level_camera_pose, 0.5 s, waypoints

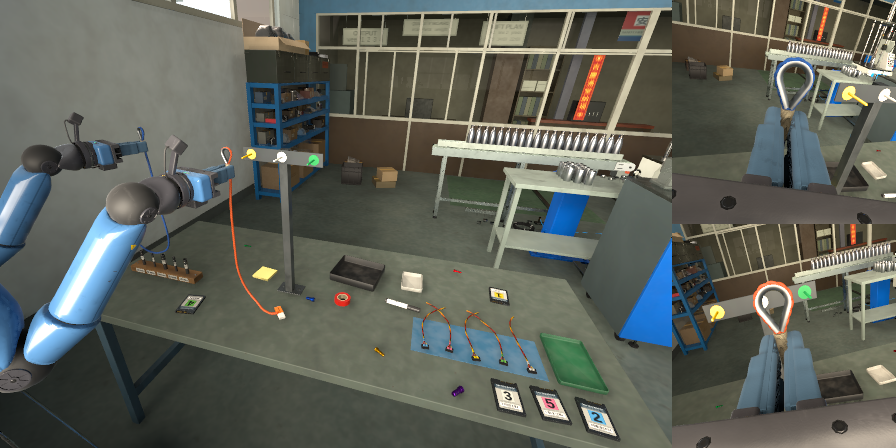R -243 209 696, 41 0 91, 91 1 -41, 9. L -559 208 923, 58 0 81, 81 0 -58, 9. Base. Camera 802, 1 43 90, 100 -3 0
R439552424541500591591501459009 L360552481558500581581500442009 B500500500

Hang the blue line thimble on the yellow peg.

R439552424541500591591500459000 L360552481558500581581499442000 B534416543
